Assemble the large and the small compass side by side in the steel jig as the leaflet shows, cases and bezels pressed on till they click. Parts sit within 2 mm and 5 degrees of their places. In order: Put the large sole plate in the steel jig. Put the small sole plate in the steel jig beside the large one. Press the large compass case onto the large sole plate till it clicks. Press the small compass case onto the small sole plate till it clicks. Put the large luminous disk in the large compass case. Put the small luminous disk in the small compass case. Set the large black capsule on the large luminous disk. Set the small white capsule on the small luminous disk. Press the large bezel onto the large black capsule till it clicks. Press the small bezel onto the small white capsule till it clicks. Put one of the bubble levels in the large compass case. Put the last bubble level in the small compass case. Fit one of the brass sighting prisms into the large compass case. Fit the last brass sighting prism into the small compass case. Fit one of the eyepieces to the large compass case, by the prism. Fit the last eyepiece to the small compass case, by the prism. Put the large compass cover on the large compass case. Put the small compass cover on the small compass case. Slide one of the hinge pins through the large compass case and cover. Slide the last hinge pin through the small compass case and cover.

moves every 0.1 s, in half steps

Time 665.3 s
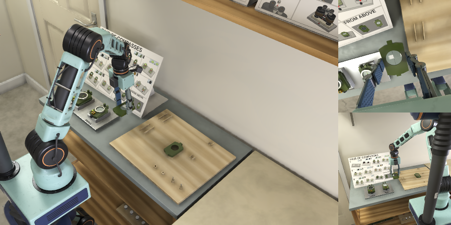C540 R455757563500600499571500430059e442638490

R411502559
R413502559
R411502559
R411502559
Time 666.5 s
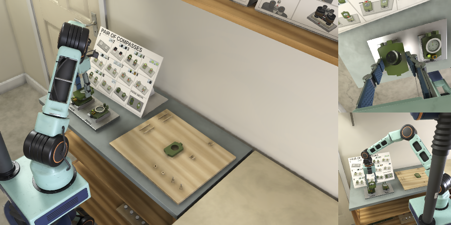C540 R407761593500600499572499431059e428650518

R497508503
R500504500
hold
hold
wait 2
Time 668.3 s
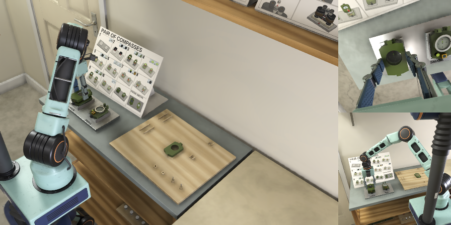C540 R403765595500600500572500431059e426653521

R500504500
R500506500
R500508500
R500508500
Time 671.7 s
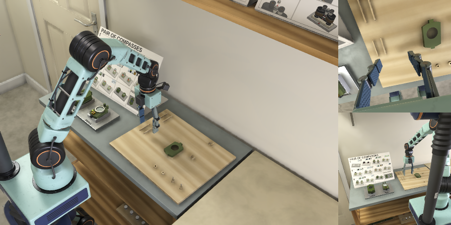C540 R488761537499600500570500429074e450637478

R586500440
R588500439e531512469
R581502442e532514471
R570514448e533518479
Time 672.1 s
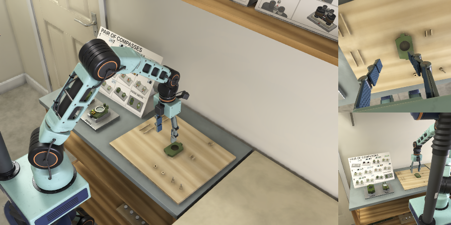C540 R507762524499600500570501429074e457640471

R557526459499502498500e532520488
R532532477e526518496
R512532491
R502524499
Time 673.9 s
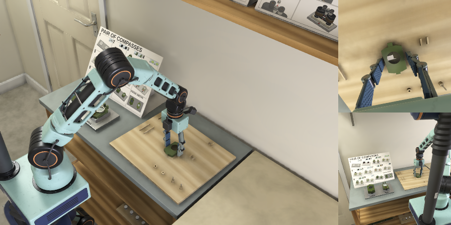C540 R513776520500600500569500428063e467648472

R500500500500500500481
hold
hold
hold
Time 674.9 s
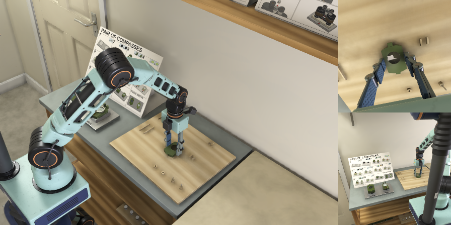C540 R513776520500600500569500428051e467648472

hold
hold
R500488500
R500474500
R500450500
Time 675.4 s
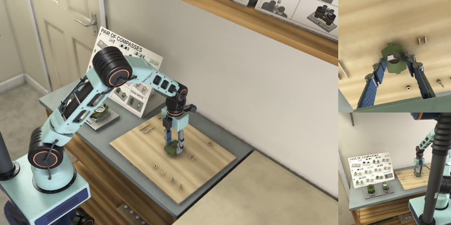C540 R513772520500600500569500428051e465646472

R496434501
R481430512
R461440526
R436466541498498501500
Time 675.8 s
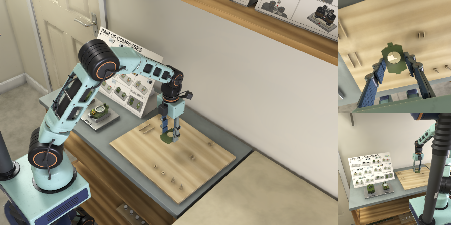C540 R506758524500600500569500428051e457640470

R419490552
R415500558
R412500557
R414500556501498502500e477492519
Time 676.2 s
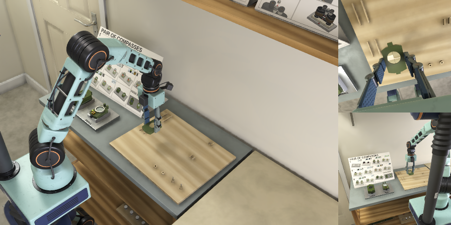C540 R487758536500600499570499429051e449636476

R414500556e482496520
R414500556e479496523
R412500557e478498526
R412500557500498500500e481500529
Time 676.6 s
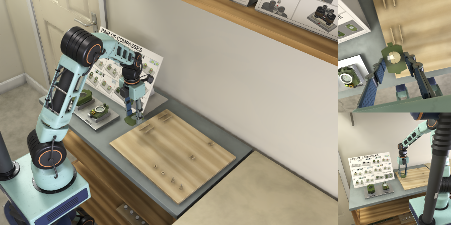C540 R467758548500600499571499429051e444635481

R412500555
R412500555
R412500557
R414500556501498502500
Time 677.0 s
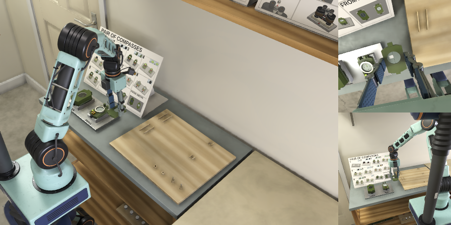C540 R448758560500600499571499430051e439636488

R418500555
R426504547
R440506540
R461514526
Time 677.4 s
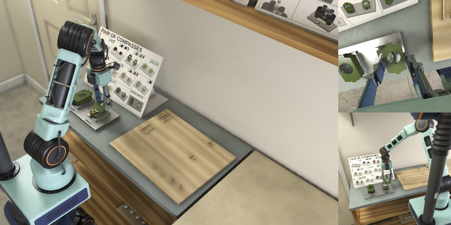C540 R432759569500600498572499430051e436638497

R480520514
R491516505
R498510501
hold
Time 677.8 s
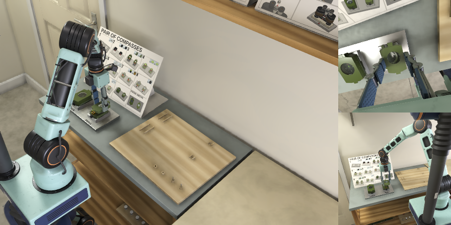C540 R431762570499600499572500430051e436640500

hold
hold
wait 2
R493504503
R485508506
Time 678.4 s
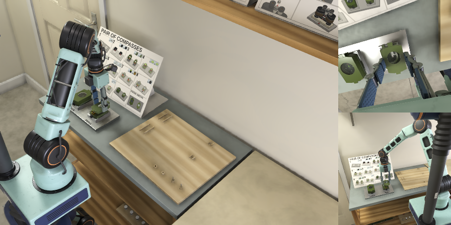C540 R430763570499600499572500430051e436640500

R483510506502498499500
R485510506
R490510502
R498508501
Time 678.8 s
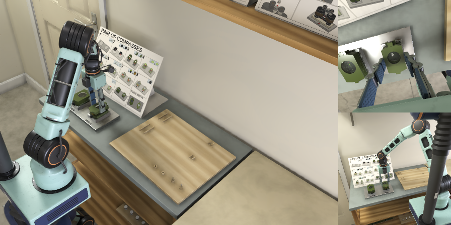C540 R427765571500600500572500431051e435641502

R502506499
hold
hold
R499500503
R498502501
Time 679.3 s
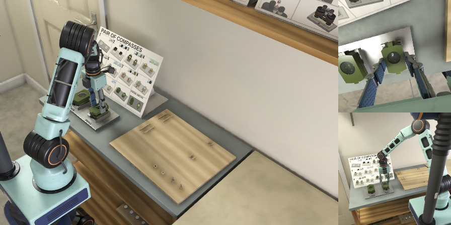C540 R427766571500600500572500431051e436641502

hold
R500504500
R500506500
R500508500
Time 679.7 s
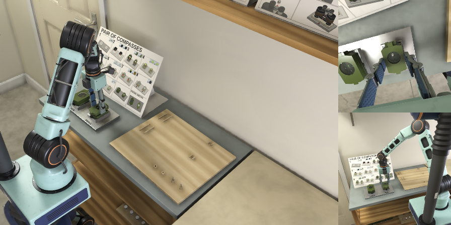C540 R427767571500600500572500431051e436642503

R500508500
hold
hold
hold
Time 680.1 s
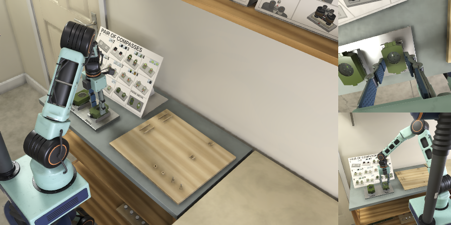C540 R427768571500600500572500431051e436642503

R500500500500500500510
R500500500500500500508
hold
hold
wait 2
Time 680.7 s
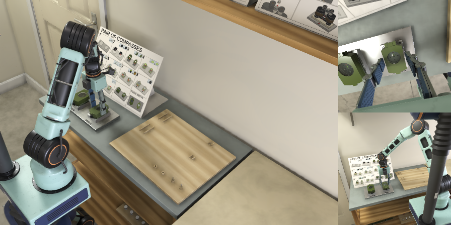C540 R427768571500600500572500431059e436642503

R500488500
R503476497498502501513
R511470485497510503500
R522472473495518508500e515490473
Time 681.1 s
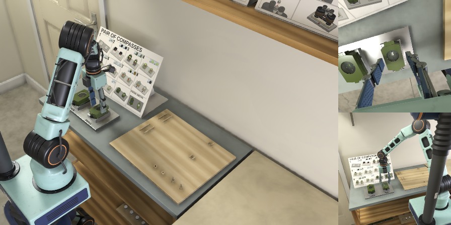C540 R428763570499600499570500428067e435640500

R532482460490526512500
R538494454489530515500
R540502453489532515500
R539502451490532514500
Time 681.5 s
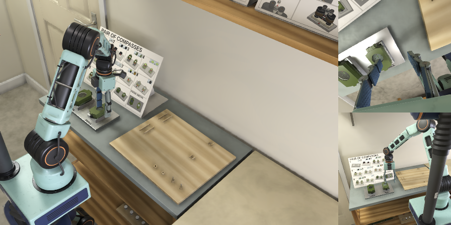C540 R436761561488599493553500415072e441639495

R537502452491532516500
R537502452492530518500
R540502453494530517500
R540502453494532517500
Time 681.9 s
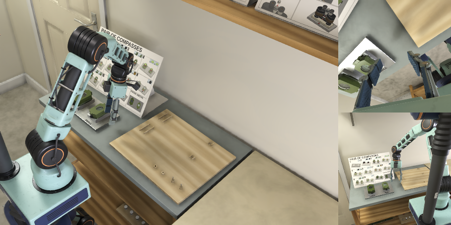C540 R445761550473596492531500405072e447639489

R537502452496532517500
R537502452496532519500
R538500454498530518500e535508461
R540500453498530518500
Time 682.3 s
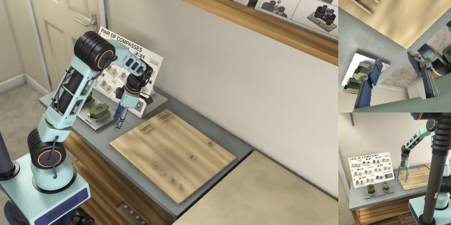C540 R453762540459591497507500400072e453640481

R540502453501532519500
R538502454501532519500
R538500454503532518500
R539500455503530518500
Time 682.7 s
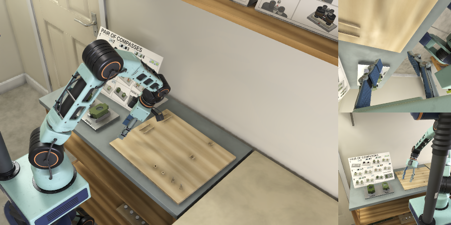C540 R462762530447584510482500402072e459642472

R540502453504530518500
R540502453506532517500
R538500454506532517500
R539500455506530517500
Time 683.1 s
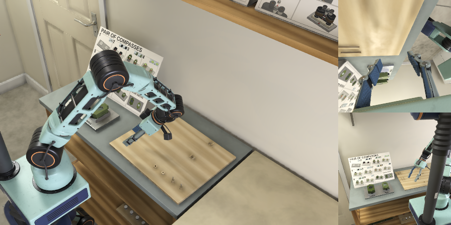C540 R471762520441576527459500409072e465645463

R539502455508530516500
R540502453509532514500
R540500453510532515500
R541500455512532515500e519524442
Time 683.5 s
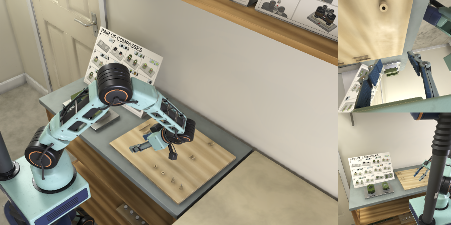C540 R480762510441566547438500422072e469649452

R541502455513530512500e513524439
R538500454513530512500e510524443
R539500455513532512500
R542502454514532510500
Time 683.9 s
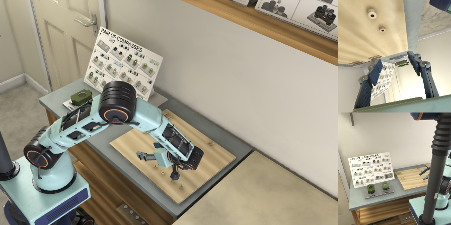C540 R490762500449555566421500439072e472654439

R542500452516532509500
R540500453516532509500
R541500455516530509500
R541500455515530507500
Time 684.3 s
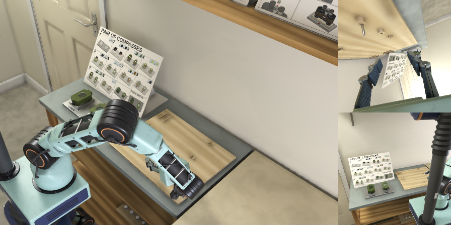C540 R499762490463543583409500460072e473660427

R541500455517532506500
R541502455517532504500
R536502459516528503500
R532500465513524501500
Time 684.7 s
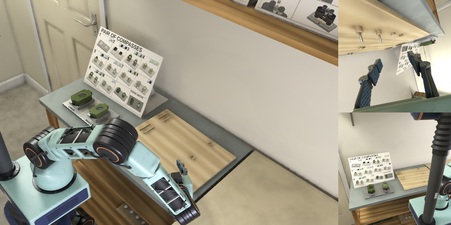C540 R508762480482530594402500482072e472667416

R524502472511518500500
R516504481507514502500
R509506490504508500500
R503506497502504499500
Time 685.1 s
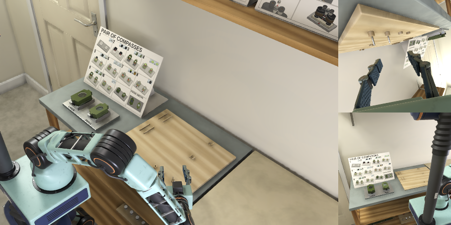C540 R512763475493525597400500492072e471670411

R502504499
hold
hold
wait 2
R500506500500500500460e501508491
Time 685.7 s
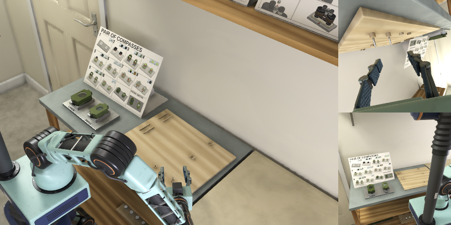C540 R512763475493524597400500493072e471671411

R498514501501500502460
R498520501501500502460
R499522503
R501524502
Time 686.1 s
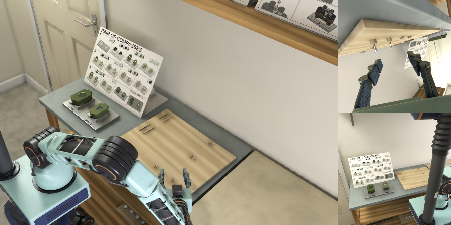C540 R512767476493524597400499493072e472674409

R500526500
R500520500500500500460
R500512500500500500460
R500506500500500500469
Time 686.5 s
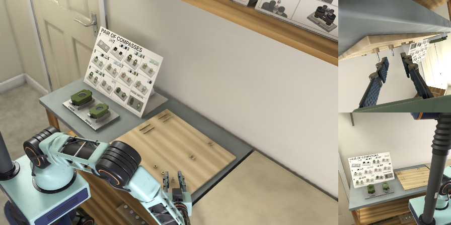C540 R512771476493524597400499493030e474677408

hold
hold
R500500500500500500487
hold
